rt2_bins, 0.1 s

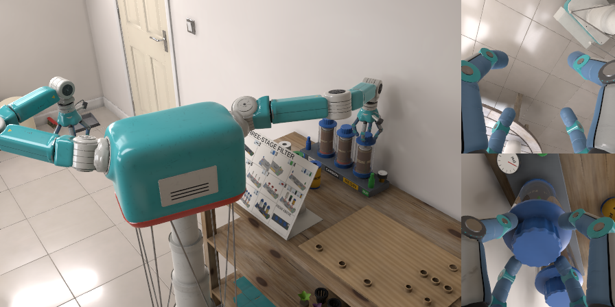R 70 -812 229, 0 0 -100, 78 62 0, 57, tips 0 -36 123, 35 0 123, 0 35 123, -35 0 123. L 355 294 347, 0 0 -100, -9 -100 0, 80, tips 0 46 123, 47 0 123, 0 -47 123, -46 0 123. Base. Camera -1408 338 1259, 80 -30 -52, -38 -92 -5

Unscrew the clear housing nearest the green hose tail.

0 128 127 128 128 128 86 139 128 128 128 128 128 128 128 128 128 128 128 128 128 128 128 128 128 128 94 128 128 128 128 128 128 128 128 128 128 128 128 128 128 128
